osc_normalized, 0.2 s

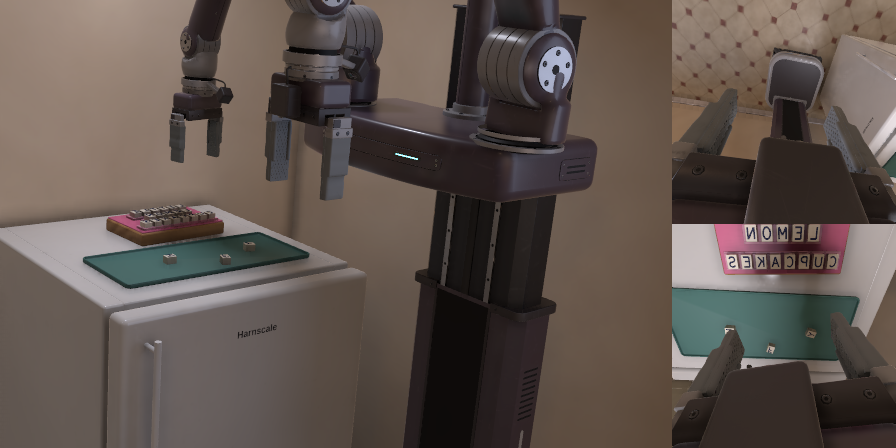R 73 -600 192, 0 0 -100, -97 -25 1, 94. L 391 134 321, 0 0 -100, 0 -100 0, 94. Base. Camera 1075 960 554, -65 -72 -26, -76 65 8

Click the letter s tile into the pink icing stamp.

done
